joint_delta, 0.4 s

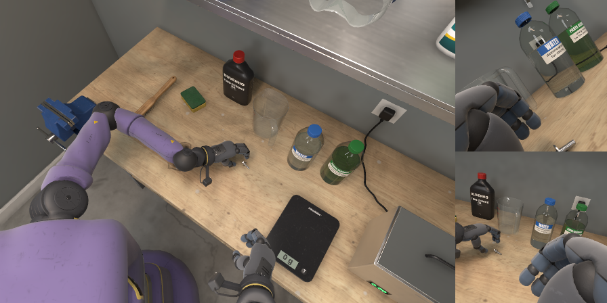R joints 104 15 -71 88 -87 64 -135, 506 81 232, -31 38 -87, 78 63 0, 21, tips 17 22 105, 26 58 106, 7 58 106. L joints 52 75 -55 123 11 -61 88, 562 390 44, 48 3 -87, -82 -33 -47, 36, tips 16 -14 106, 26 -66 107, 7 -66 107. Torso joints 270. Camera 462 3 891, 7 45 -89, 99 -17 -1

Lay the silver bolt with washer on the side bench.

R500500500500500500500501t500499500i500500500m500500500 L549538487445681671270499t500499500i500500500m500500500
